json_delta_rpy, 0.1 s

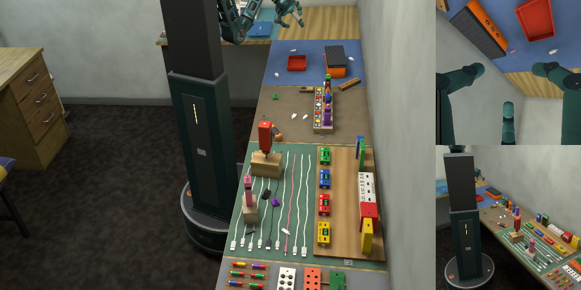R 444 -199 273, 50 -27 -82, 56 83 6, 75, tips 0 -46 152, 40 23 153, -40 23 153. Base. Camera -1454 -1012 1148, 64 46 -61, 51 -85 -10

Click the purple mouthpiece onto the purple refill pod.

{"base": {"forward": -15.2, "left": 0.0, "turn_left": 0.0}}
